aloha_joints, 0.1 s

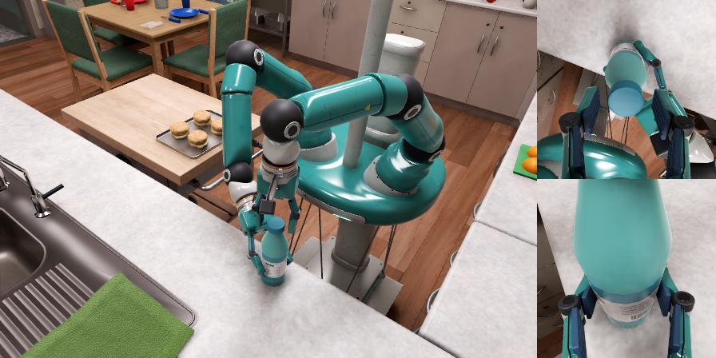R joints -10 48 106 107 33 23, 581 74 47, 42 80 -43, 89 -46 0, 56. L joints -21 47 52 -19 88 -135, 580 71 172, 0 0 -100, 37 -93 0, 56. Torso joints 539. Camera 1056 390 731, -64 -46 -62, -60 80 3
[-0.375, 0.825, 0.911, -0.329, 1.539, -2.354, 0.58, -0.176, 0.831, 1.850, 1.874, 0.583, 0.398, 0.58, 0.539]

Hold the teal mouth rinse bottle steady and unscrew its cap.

[-0.374, 0.824, 0.911, -0.328, 1.540, -2.363, 0.16, -0.176, 0.832, 1.850, 1.876, 0.584, 0.395, 0.49, 0.539]
